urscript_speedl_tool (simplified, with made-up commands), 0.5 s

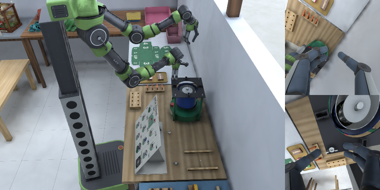R 191 1063 1430, -1 100 0, -17 0 -99, 53, tips 0 -36 136, 12 33 137, -12 35 138. L 310 878 1601, 0 100 0, 88 0 47, 26, tips 0 23 145, 12 -21 147, -12 -21 146. Base. Camera 1327, -2 65 76, 100 4 0

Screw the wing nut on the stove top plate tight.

right: speedl(in_tool([0.006, 0.025, -0.018, -0.06, 0.02, -0.65]), a=5)
right: rq_move(106)
right: set_thumb([0.000, -0.007, 0.002])
right: set_index([0.000, 0.010, 0.003])
right: set_middle([0.000, 0.003, 0.001])
left: speedl(in_tool([0.000, 0.000, 0.000, 0.00, 0.00, 0.00]), a=5)
left: rq_move(202)
left: set_thumb([0.000, 0.000, 0.000])
left: set_index([0.000, 0.000, 0.000])
left: set_middle([0.000, 0.000, 0.000])
set_base([0.000, 0.000, 0.000])
